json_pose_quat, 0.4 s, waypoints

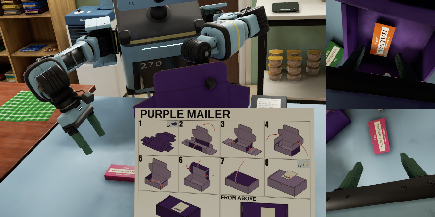R 683 -299 118, 15 37 -92, 92 -40 -1, 85. L 590 43 101, 1 0 -100, -2 -100 0, 69. Base. Camera 1641 -196 695, -88 10 -47, 17 98 -10
{"right": {"position": [0.683, -0.299, 0.118], "rotation": [0.114, -0.820, -0.535, -0.169], "gripper": 0.085}, "left": {"position": [0.590, 0.043, 0.101], "rotation": [0.002, -1.000, 0.010, -0.003], "gripper": 0.069}, "base": [0.000, 0.000, 0.000]}

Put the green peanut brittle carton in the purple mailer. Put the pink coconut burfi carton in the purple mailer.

{"right": {"rotation": [0.113, -0.820, -0.535, -0.169]}, "left": {"position": [0.506, 0.165, 0.121], "rotation": [0.004, -0.981, 0.192, -0.001]}}
